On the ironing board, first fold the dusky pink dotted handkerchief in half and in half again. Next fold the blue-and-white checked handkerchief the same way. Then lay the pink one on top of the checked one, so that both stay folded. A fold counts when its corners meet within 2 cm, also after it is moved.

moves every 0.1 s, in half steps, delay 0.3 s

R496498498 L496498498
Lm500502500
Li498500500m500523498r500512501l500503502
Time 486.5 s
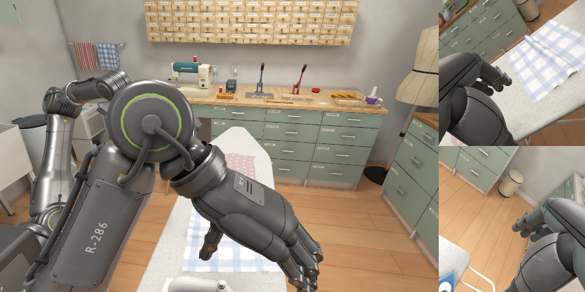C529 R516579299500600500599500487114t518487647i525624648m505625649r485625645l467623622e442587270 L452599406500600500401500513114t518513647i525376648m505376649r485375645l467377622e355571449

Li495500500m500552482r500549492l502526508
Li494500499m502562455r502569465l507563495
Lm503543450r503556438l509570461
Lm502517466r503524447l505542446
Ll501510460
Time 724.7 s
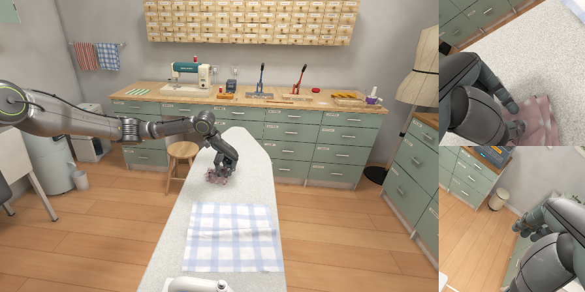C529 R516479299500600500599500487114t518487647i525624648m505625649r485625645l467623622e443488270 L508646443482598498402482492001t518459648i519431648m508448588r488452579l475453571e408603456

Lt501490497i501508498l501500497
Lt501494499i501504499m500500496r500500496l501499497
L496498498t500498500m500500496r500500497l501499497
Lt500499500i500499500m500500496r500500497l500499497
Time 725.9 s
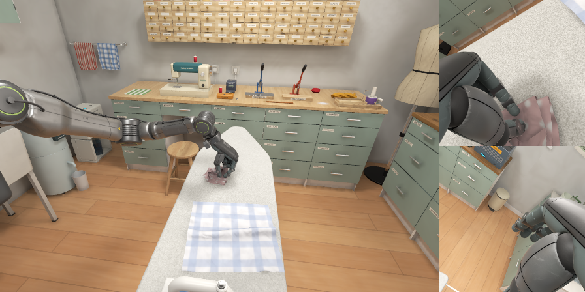C529 R516479299500600500599500487114t518487647i525624648m505625649r485625645l467623622e442488270 L507646443483599499402483492006t518464649i520433648m508448580r488452572l474452565e408604456

L482514501501500494500t500506499i502459491m500500502r500500502l500500502
L480512500500500496500i503473491m500501503r500500502l500500502
L478506499r500500503
L477500497499500497500i501497499m500501501r500500502
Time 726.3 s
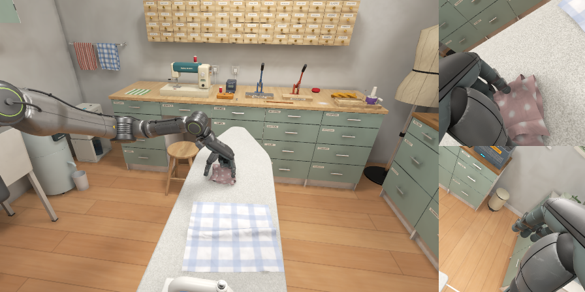C529 R515478299500600500599500487114t518487647i525624648m505625649r485625645l467623622e442487270 L504645442491600499401491494074t518506648i517381649m508447586r488452576l474454570e402603459

L477498497i500504502
L477496497501500498500i500509504
L479496497501500498500i499512505
L480498500501500498500i499513505
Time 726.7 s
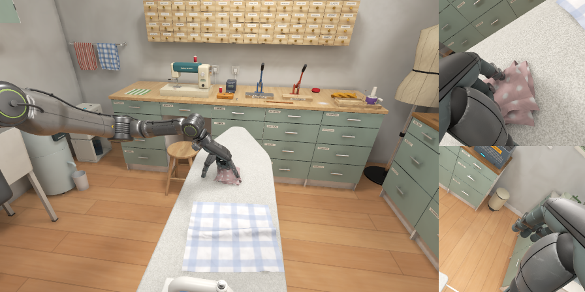C529 R516479299500600500599500487114t518487647i525624648m505625649r485625645l467623622e442487270 L502647443493600499400493494085t518508648i519362642m508448588r488452578l474454571e397603461

L481500498i499513504
L478500499501500498500i500513504
L478502499i500512503
L477502498500500500500i500511503
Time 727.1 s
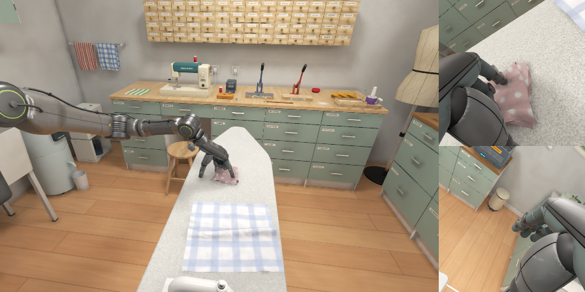C529 R516479299500600500599500487114t518487647i525624648m505625649r485625645l467623622e442488270 L499646442495600500400495494080t518508648i518372646m507448588r488452578l474454571e394602463

L479502497i500510503
Li500509502
L489502500499500502500i501508502
hold
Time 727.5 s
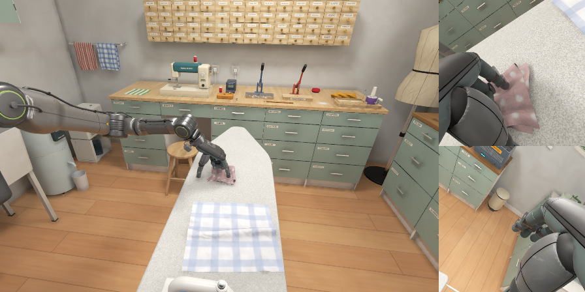C529 R516479299500600500599500487114t518487647i525624648m505625649r485625645l467623622e442487270 L497646442496600500400497494076t518508648i518380649m507448588r488452578l474454571e391601464

hold
hold
hold
hold
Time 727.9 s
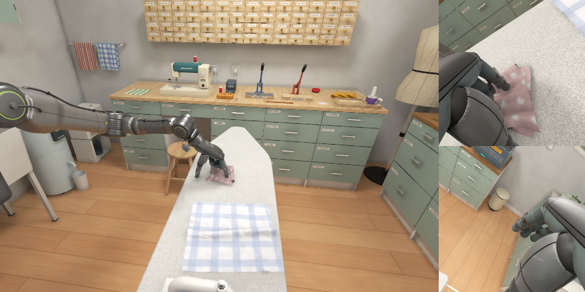C529 R516479299500600500599500487114t518487647i525624648m505625649r485625645l467623622e442487270 L496646442497600500400497494075t518508648i518382649m507448588r488452578l474454571e389600465

hold
hold
Li501506501
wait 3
Li500505501
hold
hold
Li500505501
L496496498
L496478498i501504501
L496456500
L496436500
L491428509500504500500i500497500
L480436530501512498500i499496499
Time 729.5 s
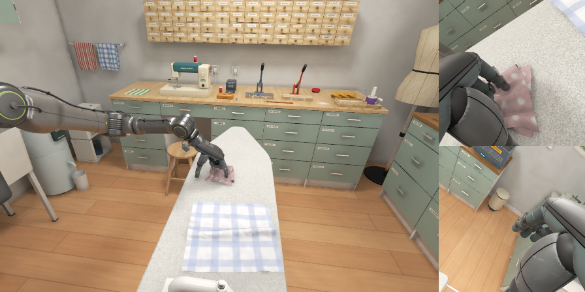C529 R516479299500600500599500487114t518487647i525624648m505625649r485625645l467623622e442487270 L495646442497600500400497494074t518508648i518384649m507448588r488452578l474454571e389599466

L464452556499524497500
L450468583500534496500
L444478596498538495500i500499500
L449482591499536493500
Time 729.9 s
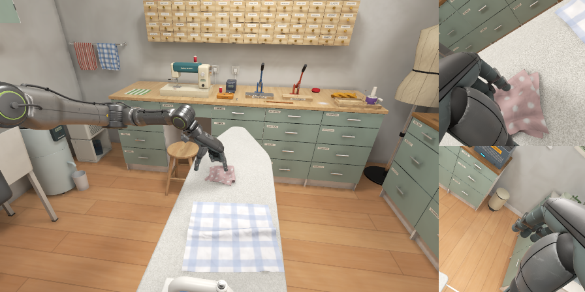C529 R516479299500600500599500487114t518487647i525624648m505625649r485625645l467623622e442487270 L495636443496600500400496496075t518508648i518383650m507448588r488452578l474454571e389590470

L459484572499528493500
L476488544
hold
hold
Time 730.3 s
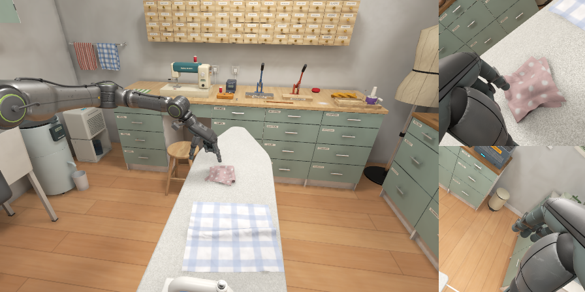C529 R516479300500600500599500487114t518487647i525624648m505625649r485625645l467623622e442488270 L487633457498600500401498514075t518508648i518381649m507448588r488452578l474454571e379569479

hold
hold
hold
hold
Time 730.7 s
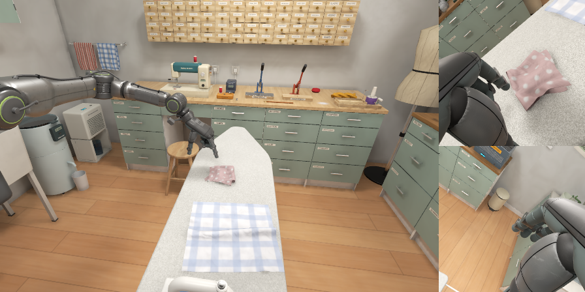C529 R516479299500600500599500487114t518487647i525624648m505625649r485625645l467623622e443488269 L485631462501600500402501521075t518508648i518381649m507448588r488452578l474454571e376561480

hold
L495496498
hold
hold
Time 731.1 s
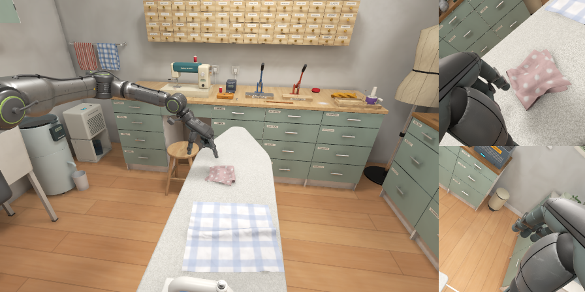C529 R516479299500600500599500487114t518487647i525624648m505625649r485625645l467623622e443488270 L484632462501600500402501521075t518508648i518381649m507448588r488452578l474454571e376561481

hold
hold
L491498481500492500500
L486500463500484500500
L478502440500472500500
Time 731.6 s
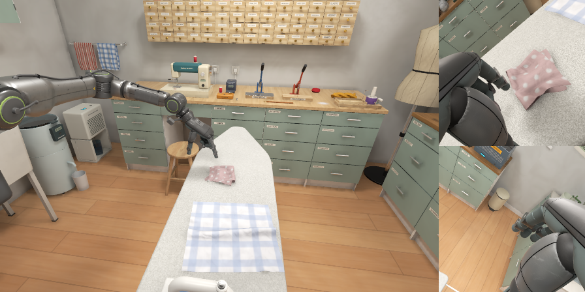C529 R516479299500600500599500487114t518487647i525624648m505625649r485625645l467623622e443488270 L484631462501600500402501521075t518508648i518381649m507448588r488452578l474454571e376560481

L476502426500464500500
L473502414500458500500
L471504406500454500500
L470504404500452500500
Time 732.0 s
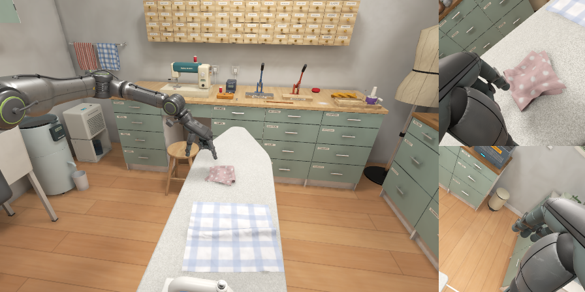C529 R516479299500600500599500487114t518487647i525624648m505625649r485625645l467623622e443488270 L483632458500600500401500515075t518508648i518381649m507448588r488452578l474454571e375560481

L470504404501450498500
L470506404501450498500
L471510406501450498500
L474518410500452500500
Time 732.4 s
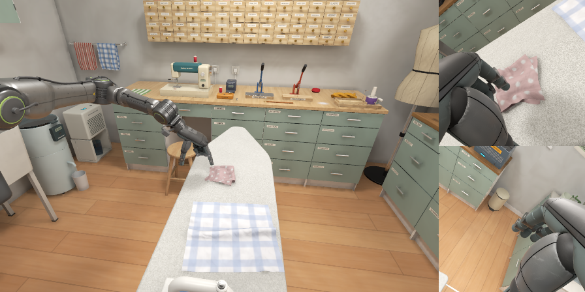C529 R516479299500600500599500487114t518487647i525624648m505625649r485625645l467623622e442487270 L479633445500600500400500492075t518508648i518381649m507448588r488452578l474454571e375569479

L475526413500456500500
L478532416499460502500
L480534426499464502500
L484530438501470503500
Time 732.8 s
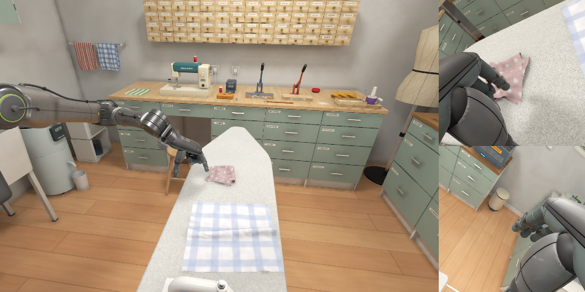C529 R516479299500600500599500487114t518487647i525624648m505625649r485625645l467623622e442487270 L475635430501600500406501466075t518508648i518381649m507448588r488452578l474454571e379593471

L488520458
L491512476501490503500
hold
hold
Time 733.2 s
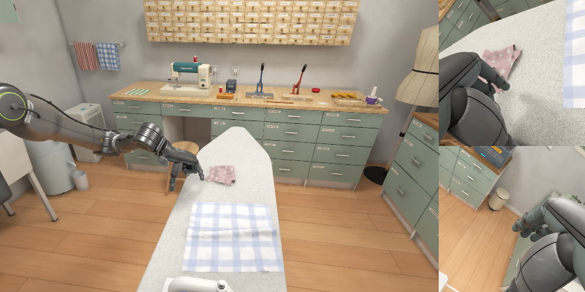C529 R516479299500600500599500487114t518487647i525624648m505625649r485625645l467623622e442487270 L472640419502600500415501447075t518508648i518381649m507448588r488452578l474454571e385619452

hold
hold
hold
hold
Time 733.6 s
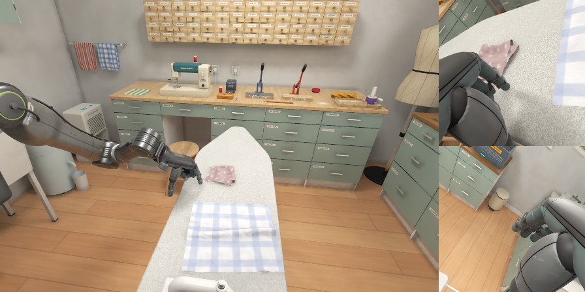C529 R516479299500600500599500487114t518487647i525624648m505625649r485625645l467623622e442487270 L472641416501600500418501443075t518508648i518381649m507448588r488452578l474454571e386625446

L499498497
hold
hold
hold
L503492503500510500500t500498500i500502500
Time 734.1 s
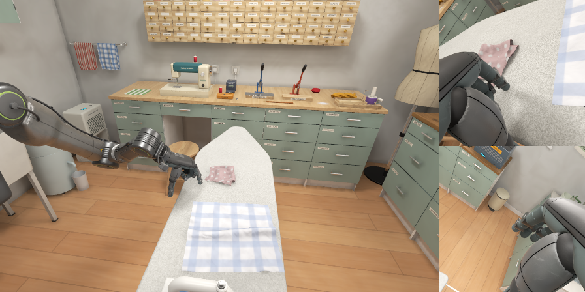C529 R516479299500600500599500487114t518487647i525624648m505625649r485625645l467623622e442487270 L472642416500600500418500443075t518508648i518381649m507448588r488452578l474454571e386625446

L508486508500522500500t500494500i500505500
L511480514500536500500t500491500i500508500
L513478519500544500500t500490500i500509500
L514476522500550500500t500490500i500510500
L518474523498552499500t500490500i500510500
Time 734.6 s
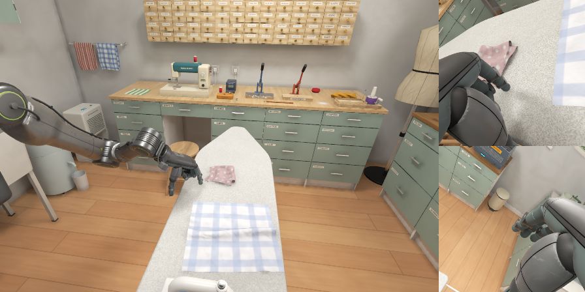C529 R516479299500600500599500487114t518487647i525624648m505625649r485625645l467623622e442487270 L472641416500600500415500447071t518505648i518385649m507448588r488452578l474454571e386624448

L518478523498552499500t500490500i500510500
L518480523498552499500t500490500i500510500
L515484520498550499500t500490500i500510500
L513488515498552499500t500490500i500511500
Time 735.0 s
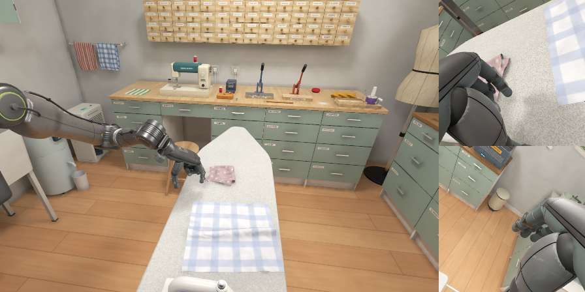C529 R516479300500600500599500487114t518487647i525624648m505625649r485625645l467623622e442487270 L475638420500600501405500469051t518492648i518398649m507448588r488452578l474454571e383610460

L510492511499552497500t500491500i500506500
L510496513499552497500t500492500i500506500
L510496513499552497500t500497500i500505500
L511496514498552499500t500501500i500502500
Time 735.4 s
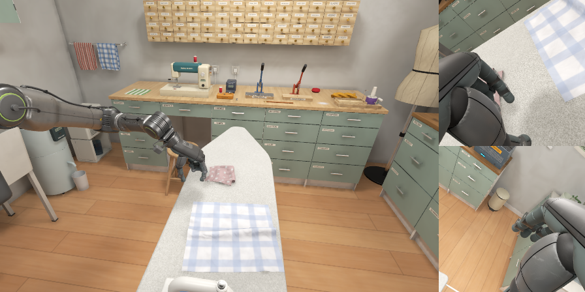C529 R516479299500600500599500487114t518487647i525624648m505625649r485625645l467623622e442488270 L478636423499600500400499496032t518479648i518411650m507448588r488452578l474454571e381595470

L511498514498552499500t500495499i500506499m500500499r500500499l501500499
L511498514498550499500t500498500i500501500m500500501r500500501l501500500
L511498516499550497500m500500501r500500501
L511498516501552498500
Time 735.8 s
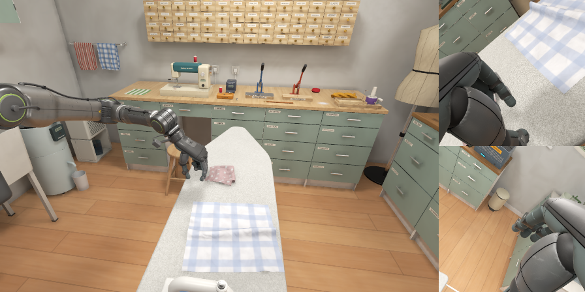C529 R516479299500600500599500487114t518487647i525624648m505625649r485625645l467623622e442488270 L480636425500600500403500524023t518473648i518417650m508448588r488452578l474454571e380586474

L511498516501552498500
L511500514500552500500
L513500515500552500500
L513500515500552500500
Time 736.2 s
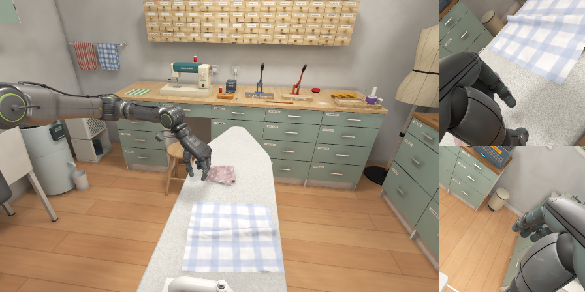C529 R516479299500600500599500487114t518487647i525624648m505625649r485625645l467623622e442488270 L482636428500600500413500550020t518471648i518418650m508449589r488452579l475454571e382584474

L513498515500552500500
L511498514500552500500
L511498514500552500500
L511498514500552500500
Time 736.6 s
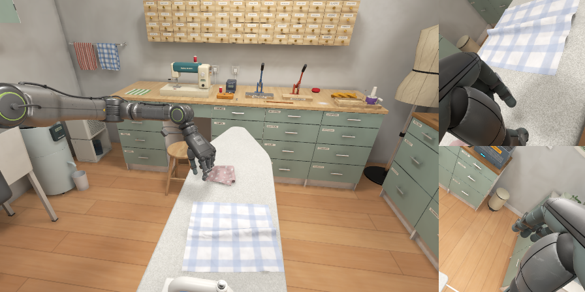C529 R516479299500600500599500487114t518487647i525624648m505625649r485625645l467623622e443488270 L484637430500600500430500572020t518471648i518418650m508449589r488452579l475454571e387586472

L511498514500552500500
L511500514500552500500
L511500514500552500500
L511500514500552500500
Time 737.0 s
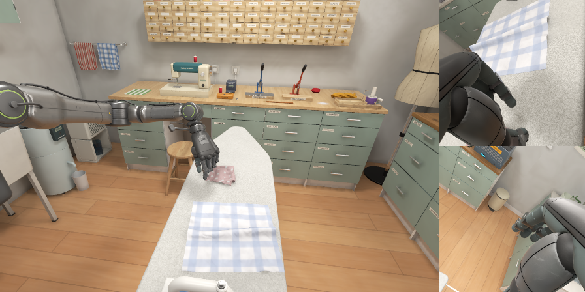C529 R516479299500600500599500487114t518487647i525624648m505625649r485625645l467623622e443488270 L486637433500600500453500588020t518471648i518418650m508449589r488452579l475454571e394590469

L511498514502552501500
L511498514503552499500
L511498516503552499500
L511498516502550501500
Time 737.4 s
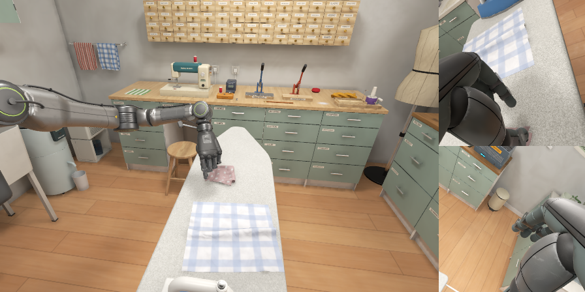C529 R516479299500600500599500487114t518487647i525624648m505625649r485625645l467623622e443488270 L488637436500600499479501598020t518471648i518418650m508449589r488452579l475454571e404593464

L510498513502542501500
L508498508502534501500
L503498503502522501500
L500498500
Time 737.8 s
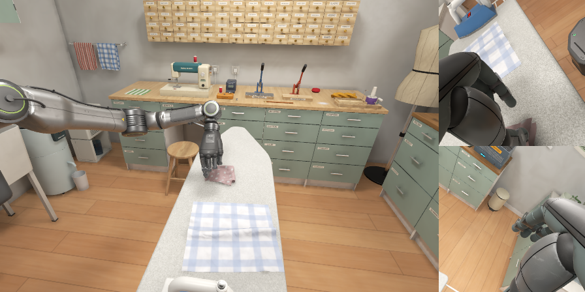C529 R516479299500600500599500487114t518487647i525624648m505625649r485625645l467623622e443488270 L490638438501600500507500600020t518471648i518418650m508449589r488452579l475454571e414594458

hold
hold
hold
hold
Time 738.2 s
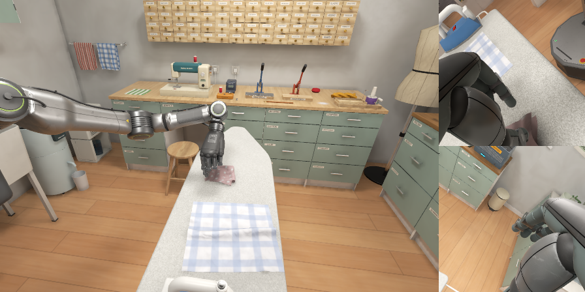C529 R516479299500600500599500487114t518487647i525624648m505625649r485625645l467623622e443488270 L492638439500600500522500597020t518471648i518418650m508449589r488452579l475454571e421595454

L496512498
L496528498503500499500
L496538498
L496536498
L497532497
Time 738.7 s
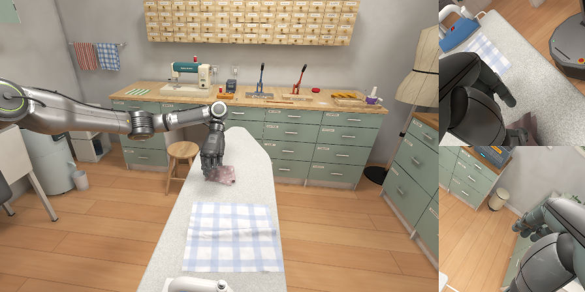C529 R516479299500600500599500487114t518487647i525624648m505625649r485625645l467623622e443488270 L492639440500600500523500597020t518471648i518418650m508449589r488452579l475454571e421595454

L497526497
L498518499
hold
hold
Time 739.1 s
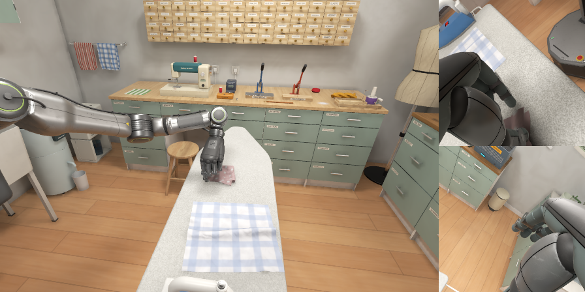C529 R516479299500600500599500487114t518487647i525624648m505625649r485625645l467623622e443488270 L491645440500600501523499597020t518471648i518418650m508449589r488452579l475454571e421597452

hold
hold
hold
Lt500498500i499503500
L499502502498498499500t500494500i499506500
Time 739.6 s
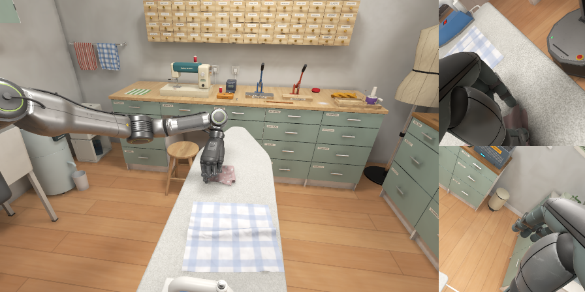C529 R516479299500600500599500487114t518487647i525624648m505625649r485625645l467623622e443488270 L491646440500600501523499597020t518471648i518417650m508448589r488452579l475454571e421598452

L500502504
L501504507t500494500i501508500
L499504506t500495500i501508500
L499504508t500495499i501509499
L499504508t500495500i501511499
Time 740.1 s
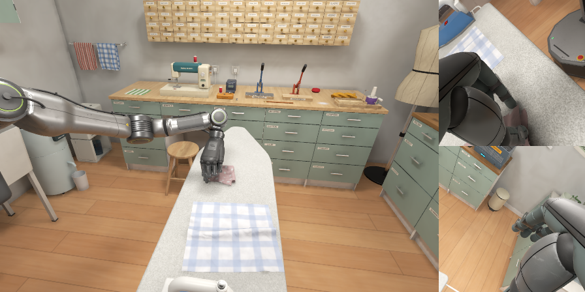C529 R516479299500600500599500487114t518487647i525624648m505625649r485625645l467623622e442488270 L492646440500600500522500597015t518467648i517420650m508448589r488452579l475454571e421598452

L499504508t500495500i501510499
L499504508t500496500i501508499
L499504508t499495499i501508499
L499502508t500495500i501507500
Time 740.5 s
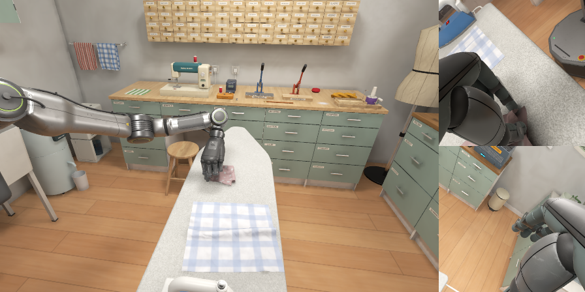C529 R516479299500600500599500487114t518487647i525624648m505625649r485625645l467623622e442487270 L492646441500600499522501598006t518461648i518427650m508448589r488452579l475454571e421598452

L499502508i501507499
L499504508t500496500i501509498
L499502506t500496500
Lt500496500i500502499
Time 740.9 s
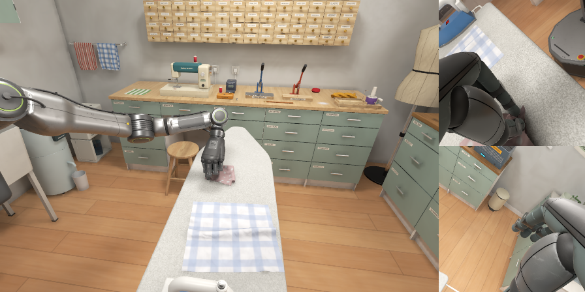C529 R516479299500600500599500487114t518487647i525624648m505625649r485625645l467623622e442487270 L492646442500600499522501598000t518456648i519434651m508448589r488452579l475454571e422597452

Lt500495500
Lt500495500
Li501505499r500500499
L498500499t501492497i502511497m500500498r500500498l500499498
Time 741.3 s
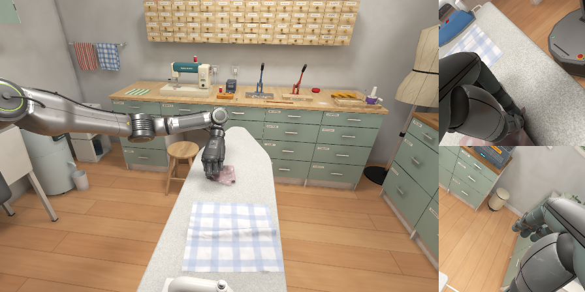C529 R516479299500600500599500487114t518487647i525624648m505625649r485625645l467623622e442487270 L492646443500600500522500598000t518452648i519436650m508448589r488452579l475454571e422597452

L498494499t502487495i503517495m500500496r500500496l500500497
L503480497t502485494i503518493l501500497
L508462497m500500496r500500496l501499497
L513446495t502483494i503516494m500500496r500500497l501499497
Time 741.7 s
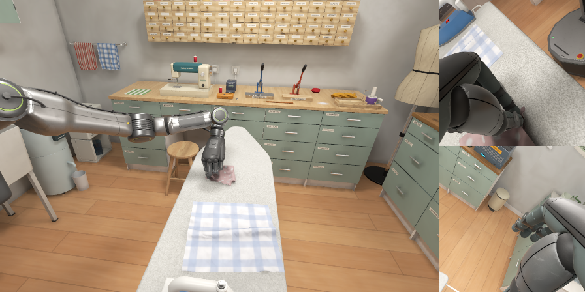C529 R516479299500600500599500487114t518487647i525624648m505625649r485625645l467623622e442487270 L492646443500600500522500598000t517450649i519435650m508448588r488452578l475454571e422597452

L513442495t502481494m500500496r500500497l500499497
L509458495m500500496r500499497l500500497
Lm500500496r500499497
L501490498m500500496r500499497l500499497
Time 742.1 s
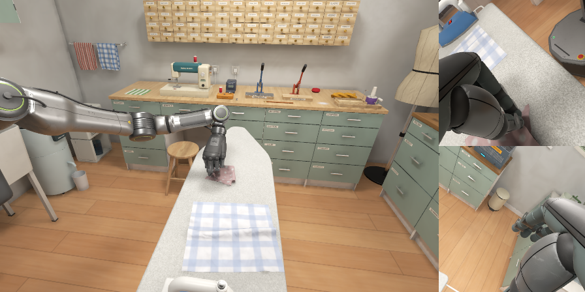C529 R516479300500600500599500487114t518487647i525624648m505625649r485625645l467623622e442488270 L494642443500600500522500598000t517452649i521441649m508448583r488452573l475453566e423595452

Lr499499497
Lm500499498
L496496498r499499498l500499499
Lm500498498r500498499
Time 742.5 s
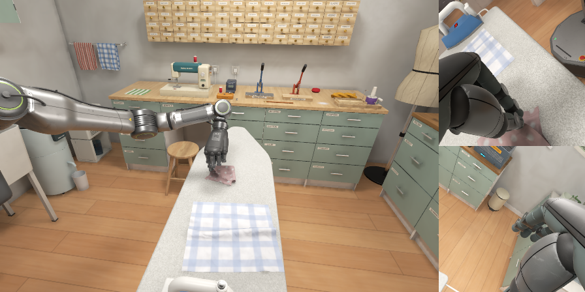C529 R516479299500600500599500487114t518487647i525624648m505625649r485625645l467623622e443488270 L495637443500600500522500598000t518452649i523441649m508448577r489451570l475452563e425593452

Lm500499499r500498499
L496496498
hold
hold
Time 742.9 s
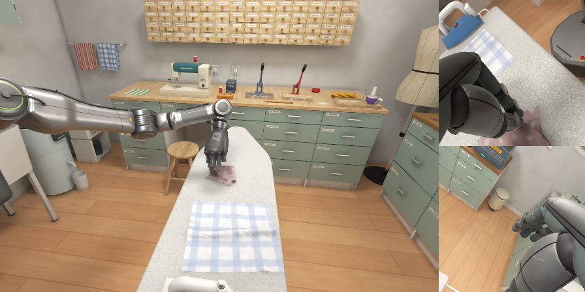C529 R516479299500600500599500487114t518487647i525624648m505625649r485625645l467623622e443488270 L495637443500600500522500598000t518452649i523441649m508446575r488450567l474451561e425592452

L509492495
L520488494
L533484490500498500500
L540482489
L540482489500496500500
L535482489
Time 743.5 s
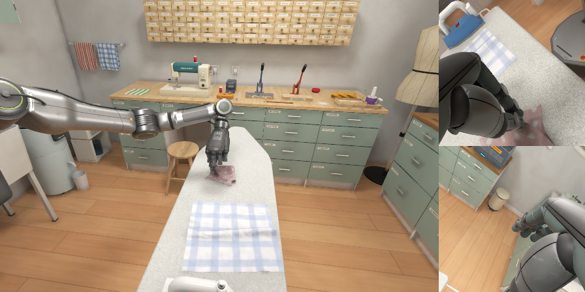C529 R516479299500600500599500487114t518487647i525624648m505625649r485625645l467623622e443488270 L497636443500600500522500598000t518452649i523441649m508446575r488449567l474451561e427592451

L523486493
hold
hold
hold
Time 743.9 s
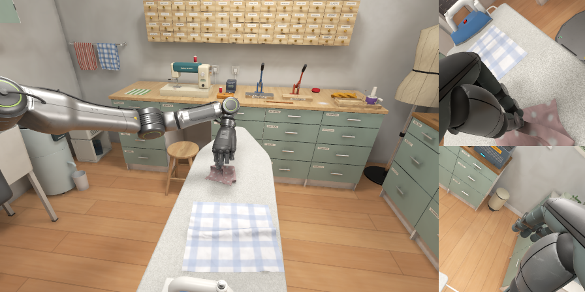C529 R516479299500600500599500487114t518487647i525624648m505625649r485625645l467623622e443488270 L504634442500600499520501598000t518452649i523441649m508446575r488449567l474451561e434589447

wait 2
L485506500
L470516504
L456526507
L449530510500502500500
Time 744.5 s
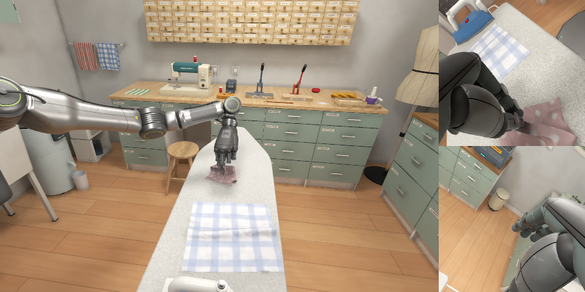C529 R516479299500600500599500487114t518487647i525624648m505625649r485625645l467623622e443488270 L505634442500600500520500598000t518452649i523441649m508446575r488449567l474451561e435589446

L449532510
L452532509500502500500
L461530505
L472528503
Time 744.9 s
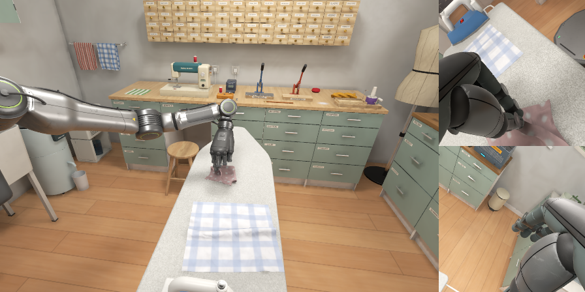C529 R516479299500600500599500487114t518487647i525624648m505625649r485625645l467623622e442488270 L500637442500600500521500598000t518452649i523441649m508446575r488449567l474451561e430592449

L485528500
L492526499
L495518498
hold
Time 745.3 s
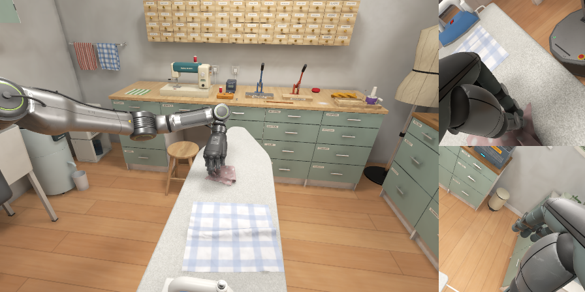C529 R516479299500600500599500487114t518487647i525624648m505625649r485625645l467623622e443488270 L494643444500600500521500598000t518452649i523441649m508446575r488449567l474451561e423595452

L496500498503500499500
hold
hold
L496500498500500500500
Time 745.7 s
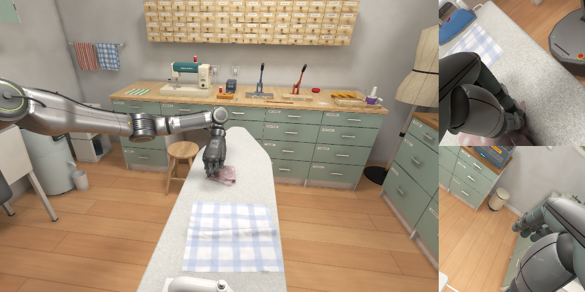C529 R516479299500600500599500487114t518487647i525624648m505625649r485625645l467623622e443488270 L493646444500600500521500598000t518452649i523441649m508446575r488449567l474451561e423596452

Lt502481494
L497500497t501491497i498506498m500501503r500501502l501501502
L496500494t500510500i496488501m500502508r500504504l500501504
L495500491t502517499i497478500m500501508r500502510l501503507
L496500489t502522499i497475500m500500507r500501508l501502507
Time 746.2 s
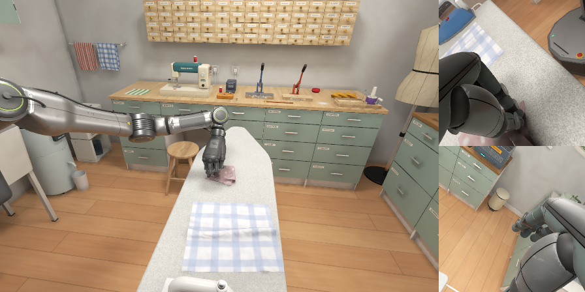C529 R516479299500600500599500487114t518487647i525624648m505625649r485625645l467623622e443488270 L493646444500600500522499598000t517452649i523441649m508446575r488449567l474451561e423596452

L496500489t501523499i497476499m500500503
L496498489t500519499i497482499m500500503r500500503
L496498489t499508499i498487499m500500503l500500502
L496498489t500502500i500495500m500500503l500500501
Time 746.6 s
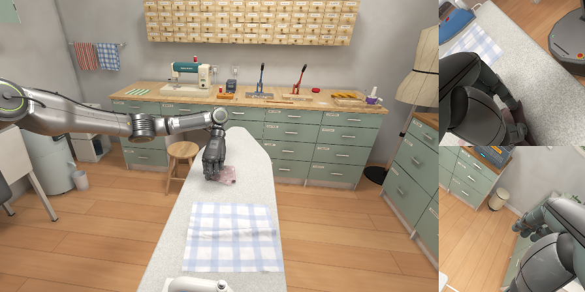C529 R516479299500600500599500487114t518487647i525624648m505625649r485625645l467623622e442488270 L493646443500600500522500598017t518469648i519420649m508448584r488452577l475454569e422597452

L496496489t500496501i501504501
L494496489t500495501i501507501
L494498489t500494501i501508501
L493498490t500495500i501506500
